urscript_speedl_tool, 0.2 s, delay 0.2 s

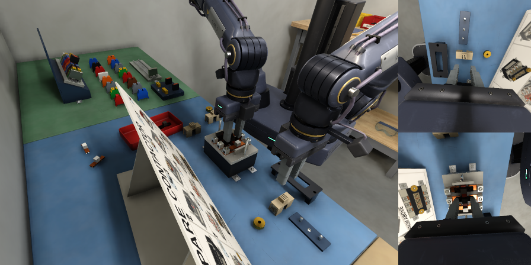R 110 387 496, 0 100 0, 84 0 54, 27. L 212 371 340, 0 100 0, -84 0 -55, 27. Camera 479, 3 61 79, 100 -5 0

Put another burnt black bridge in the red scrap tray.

speedl(in_tool([0.000, 0.000, 0.000, 0.00, 0.00, 0.00]), a=5) # right
rq_move(232) # right
speedl(in_tool([0.000, 0.000, 0.000, 0.00, 0.00, 0.00]), a=5) # left
rq_move(192) # left
